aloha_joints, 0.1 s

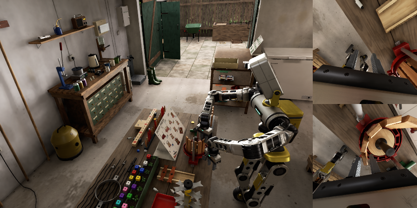R joints 78 24 -89 95 79 -86 27, 437 -58 944, 0 1 -100, 69 -72 -1, 26. L joints 102 36 -126 104 -87 60 -88, 421 169 914, -1 0 -100, 46 -89 0, 38. Torso joints 473. Base. Camera 676 1101 1966, 7 -86 -51, -100 -4 -7
[1.775, 0.636, -2.194, 1.822, -1.517, 1.049, -1.541, 0.35, 1.369, 0.420, -1.557, 1.652, 1.387, -1.505, 0.470, 0.23, 0.473, 0.000, 0.000, 0.000]

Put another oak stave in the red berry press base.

[1.775, 0.636, -2.195, 1.823, -1.517, 1.049, -1.540, 0.35, 1.408, 0.454, -1.525, 1.708, 1.427, -1.552, 0.468, 0.23, 0.474, 0.000, 0.000, 0.000]
